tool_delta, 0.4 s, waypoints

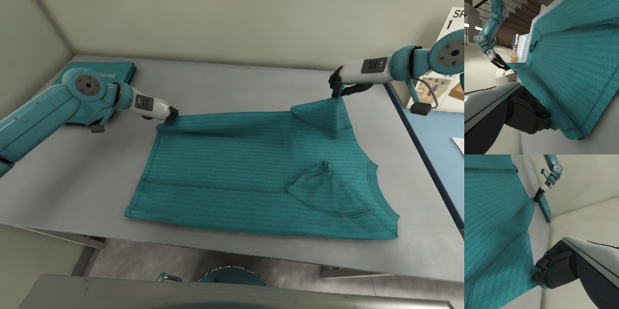R 288 336 432, 6 88 47, -94 -11 31, 0, tips 14 37 125, 21 50 126, 4 51 127. L -195 428 421, 6 86 51, -99 0 11, 0, tips 12 -37 125, 21 -49 125, 3 -49 126. Base. Head 3 56. Camera 494, 0 83 56, 100 0 0

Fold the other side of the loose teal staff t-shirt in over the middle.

R527494474499498496500t506540479i497476487m502484490 L512502493500493500500t508460479i497525487m502513493 B500500500 E501500
